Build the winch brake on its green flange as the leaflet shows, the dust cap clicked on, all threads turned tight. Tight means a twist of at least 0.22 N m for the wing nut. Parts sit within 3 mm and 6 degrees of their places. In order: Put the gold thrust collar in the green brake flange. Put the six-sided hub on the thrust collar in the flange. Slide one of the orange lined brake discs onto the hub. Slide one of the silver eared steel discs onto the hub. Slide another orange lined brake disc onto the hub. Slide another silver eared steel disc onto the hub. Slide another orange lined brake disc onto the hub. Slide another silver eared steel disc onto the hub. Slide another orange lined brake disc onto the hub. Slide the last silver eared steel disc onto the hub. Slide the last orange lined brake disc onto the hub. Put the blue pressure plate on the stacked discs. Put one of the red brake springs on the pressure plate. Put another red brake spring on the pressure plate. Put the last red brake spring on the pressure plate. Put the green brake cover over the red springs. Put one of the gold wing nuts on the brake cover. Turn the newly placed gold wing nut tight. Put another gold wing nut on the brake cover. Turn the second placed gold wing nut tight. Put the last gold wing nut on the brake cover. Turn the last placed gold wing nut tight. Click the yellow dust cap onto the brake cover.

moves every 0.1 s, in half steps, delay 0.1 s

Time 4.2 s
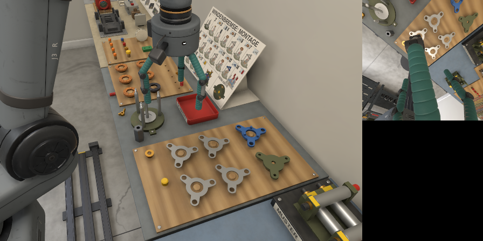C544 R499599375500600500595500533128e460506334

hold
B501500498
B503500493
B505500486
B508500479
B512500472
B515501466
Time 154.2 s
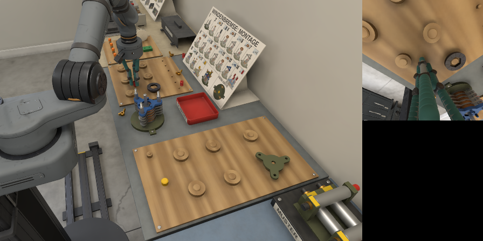C544 R452666489500600500595500531015e445555443

hold
hold
hold
hold
R500484500
R501466496500504500500
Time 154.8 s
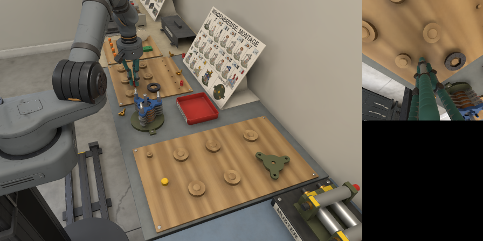C544 R452666489500600500595500531014e446555443

R508452481500520500500
R514448460500540500500
R522442442500554500500
R526440430497562501500
R527442427497566501500
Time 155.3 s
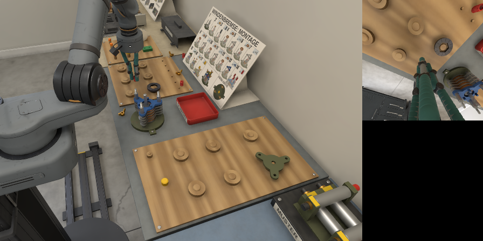C544 R455653481501600501600499505014e447545433

R527446425497568501500
R529446421497568501500
R529448419497566501500
R531450420498566499500
R531454420497568501500
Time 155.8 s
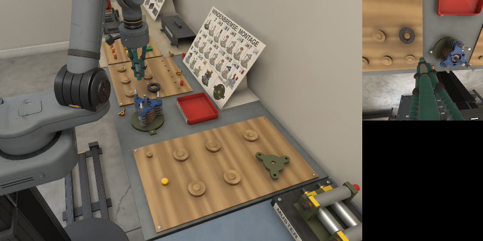C544 R463638461500600501584500446014e451531412

R532458418497568501500
R533464414497566501500
R533476412498566499500
R532492416498564499500
R526518437497556501500
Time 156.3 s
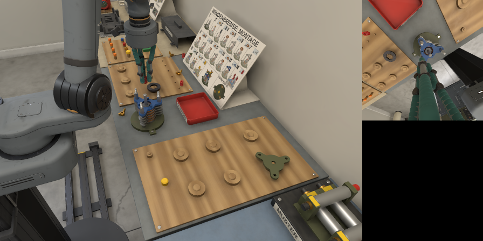C544 R472628438500600501536501407014e452523391

R516540463497544501500
R507546485498526499500
R501542498
R498540499
R500538500
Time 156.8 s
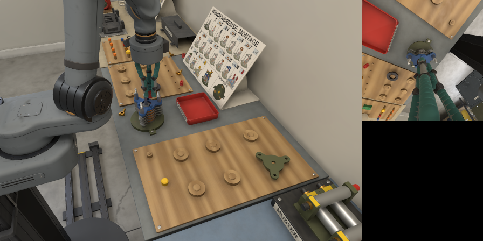C544 R476636429500600500503500400014e455524389

R502526501
R500516500
hold
hold
hold
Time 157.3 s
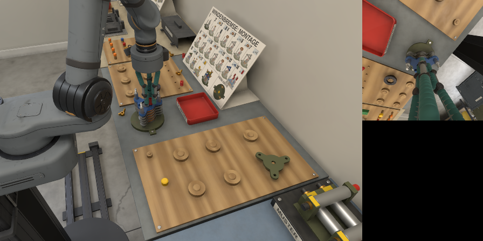C544 R476643428500600500504500400014e457526393

R500502500
R502504501
R502506501
R500508500
R500508500
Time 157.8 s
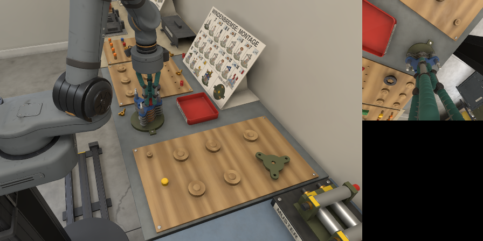C544 R476644429500600500504500400014e457526393

R500508500
R500508500
R500508500
R500506500
hold
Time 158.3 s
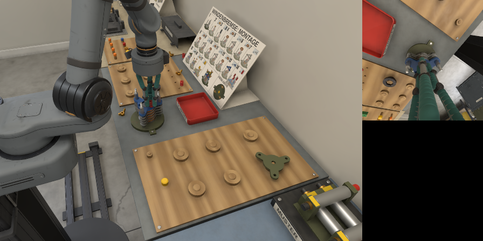C544 R476646429500600500504500400014e458527395

hold
hold
R500500500500500500511
hold
hold
hold
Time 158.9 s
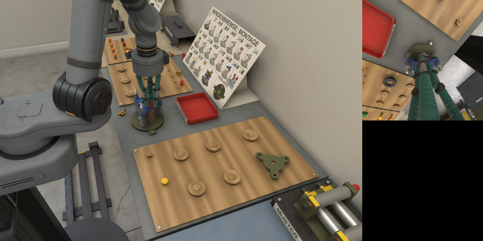C544 R476646429500600500504500400023e458527395

hold
hold
R500492500
R500476500
R500458500
R500446500
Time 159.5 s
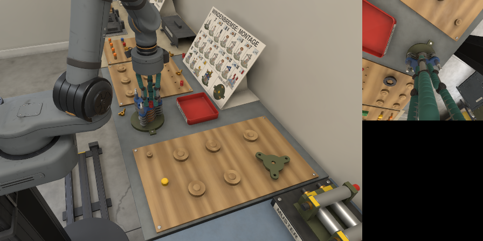C544 R476644429500600500504500400025e457526393

R507446513500504500505
R516454536498510499500
R529474561498516499500
R538496581500520500500
R543514591500520500500
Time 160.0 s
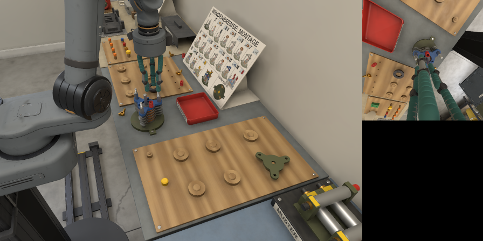C544 R479632435500600500497500400030e456524393

R545524591500520500500
R543530591500520500500
R544534589501522498500
R542536588501522496500
R542538586503520497500
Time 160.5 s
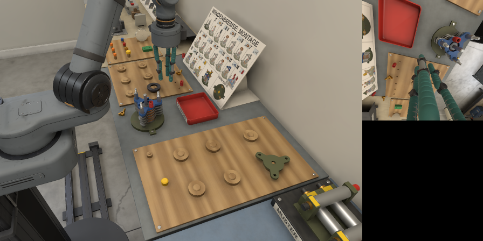C544 R491638459499600499478499403030e464536415

R542542588503520499500
R542544586503520499500
R538544579503518499500
R533540569503516497500
R526536552501514496500
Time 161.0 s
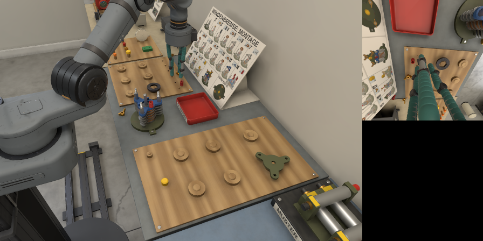C544 R501648481499600499460499408030e471556435

R517528534501510498500
R511520520
hold
R502502501503500499500
hold
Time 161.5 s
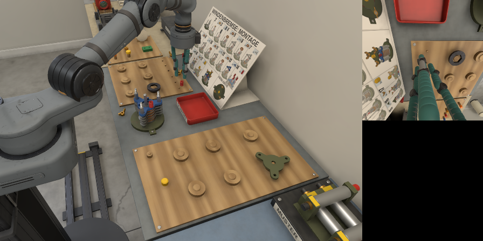C544 R505655489499600499453499412030e472569442

hold
hold
hold
R500518500
R500536500
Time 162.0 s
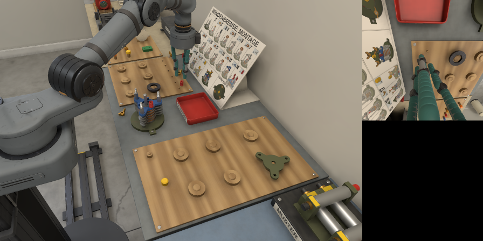C544 R505655489500600500453500412030e473568442

R501546498
R501542498
R501530498
R500518500
R502508501
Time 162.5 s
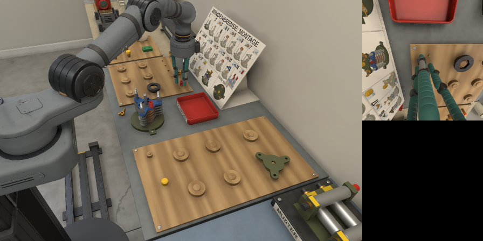C544 R505665489500600500453500412030e474573443

hold
hold
R500500500500500500470
R500500500
hold
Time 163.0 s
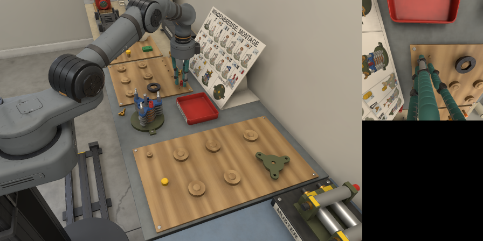C544 R505666489500600500453500412025e474573443

hold
hold
hold
hold
hold
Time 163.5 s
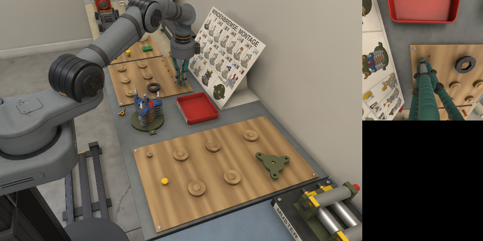C544 R505666489500600500453500412014e474573443

hold
hold
R500482500
R499464497
R487452481500494500500
R473448460500488500500
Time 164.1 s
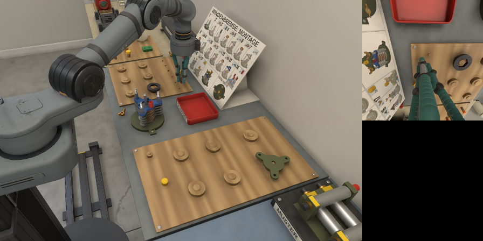C544 R505661489500600500454500411014e473571442

R459442441500486500500
R452440431499484502500e478410437
R447440427497482501500e473420431
R446444425497480503500
R446446423497480503500
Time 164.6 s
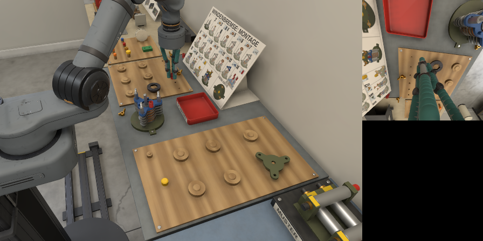C544 R493645472501600501468502405014e468547427

R446448423497482503500
R444452422497482501500
R445456420497480501500
R443458420497480503500
R441464419497482503500
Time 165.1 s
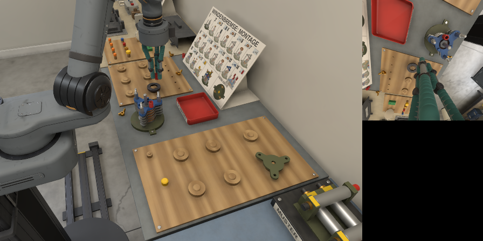C544 R479632451501600502486502401014e458530406

R440476417497482501500
R442492417496482501500
R458518439495484503500
R475540465497488503500
R490548486
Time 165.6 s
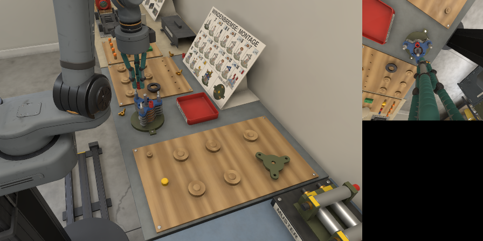C544 R465630432501600500501500400014e449522386

R497544497500498500500
R498540499
R498536499
R500526500
R502516501
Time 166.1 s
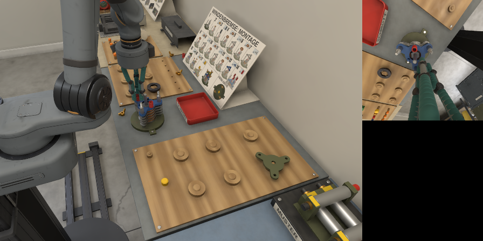C544 R464642431500600500503500400014e451524392

hold
hold
R500500500
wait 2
R498502499
R498506499
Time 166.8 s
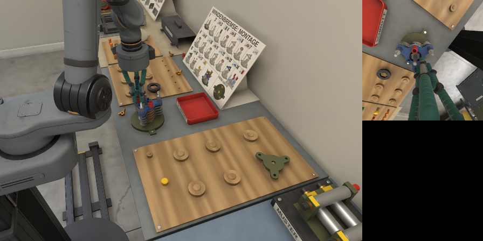C544 R464643431500600500503500400014e452525394

R500508500
R500508500
R500508500
R500508500
R500508500
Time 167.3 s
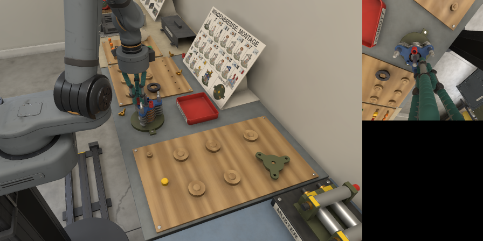C544 R464645431500600500503500400014e452525395

R500508500
hold
hold
hold
R501500498500498500511
hold
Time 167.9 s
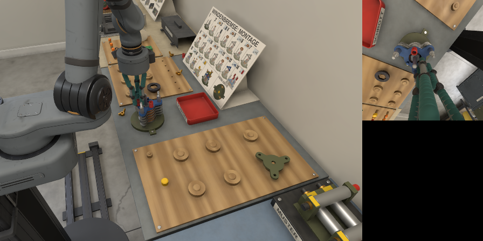C544 R464646431500600500503500400014e452526396

R500500500
hold
hold
hold
R500488500
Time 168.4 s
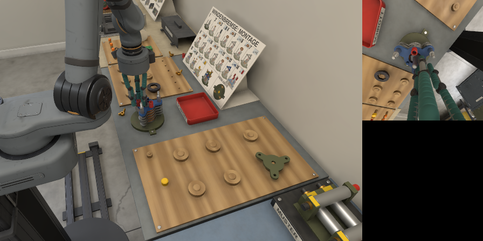C544 R464646431500600500504500400025e453526396

R500468500
R500446500
R500428500
R500428500
R500442500
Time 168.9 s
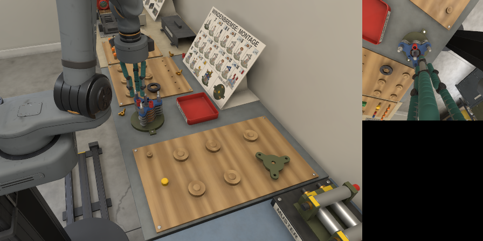C544 R464633431500600501504501400025e450522388

R499464502
R499484502
hold
hold
hold
B500502500
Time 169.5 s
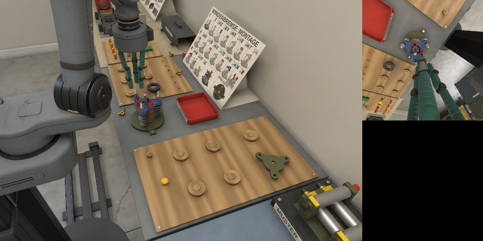C544 R464627431500600500504500400025e448521383

B500508500
B500516500
B501525500
B501533500
B500541500
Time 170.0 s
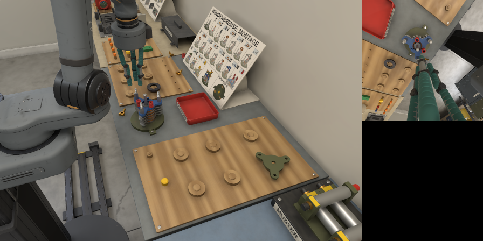C544 R462627436500600501504500400025e446521389

B501548500
B501554500
B501560500
B501564500
B501567500
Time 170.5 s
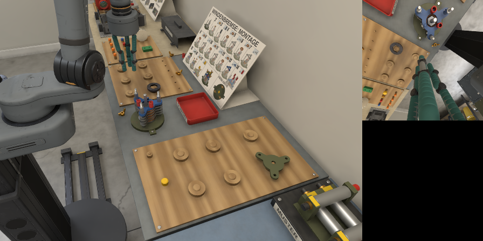C544 R454627462500600500504500400025e437521414

B502569500
B501570500
B501571500
B502570500
B501568500
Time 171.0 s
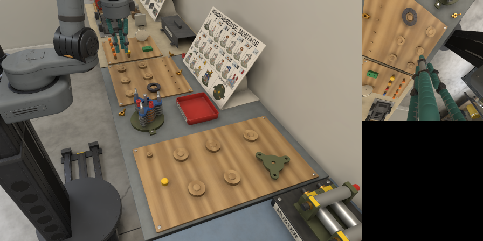C544 R441627497500600500504500400025e425521450

B501564500
B501561500
B501556500
B501550499
B500543500
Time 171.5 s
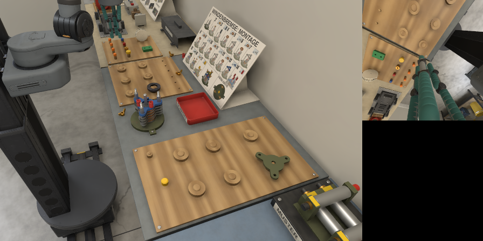C544 R430627530500600500504500400025e414521483

B500536500
B501528500
B501520500
B500512500
hold
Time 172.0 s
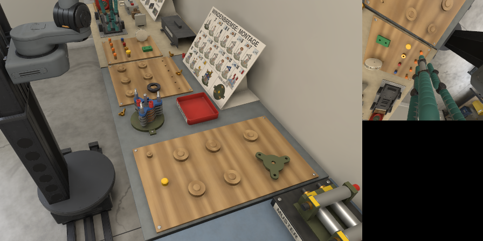C544 R424627547500600500504500400025e408521500

hold
hold
hold
hold
hold
